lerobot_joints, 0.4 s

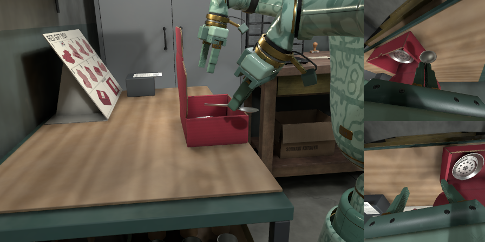R joints 121 52 -100 117 122 -101 86, 494 -224 1015, 25 -1 -97, -17 98 -5, 78. L joints 107 49 -93 130 90 -74 68, 477 105 983, 43 -36 -83, 64 77 0, 5. Torso joints 263. Base. Camera 628 738 1163, -5 -95 -32, -100 7 -4
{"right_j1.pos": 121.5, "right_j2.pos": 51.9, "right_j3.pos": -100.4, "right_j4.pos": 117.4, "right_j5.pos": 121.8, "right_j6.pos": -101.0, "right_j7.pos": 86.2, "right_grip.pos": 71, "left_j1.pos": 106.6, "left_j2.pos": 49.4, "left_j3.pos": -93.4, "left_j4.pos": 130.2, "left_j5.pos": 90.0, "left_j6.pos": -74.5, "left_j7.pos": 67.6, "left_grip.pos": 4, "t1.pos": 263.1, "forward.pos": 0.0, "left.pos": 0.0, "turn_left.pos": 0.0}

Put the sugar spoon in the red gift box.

{"right_j1.pos": 121.5, "right_j2.pos": 51.9, "right_j3.pos": -100.4, "right_j4.pos": 117.4, "right_j5.pos": 121.8, "right_j6.pos": -100.9, "right_j7.pos": 86.2, "right_grip.pos": 71, "left_j1.pos": 105.0, "left_j2.pos": 29.1, "left_j3.pos": -91.9, "left_j4.pos": 115.2, "left_j5.pos": 90.6, "left_j6.pos": -73.2, "left_j7.pos": 64.1, "left_grip.pos": 0, "t1.pos": 263.1, "forward.pos": 0.0, "left.pos": 0.0, "turn_left.pos": 0.0}
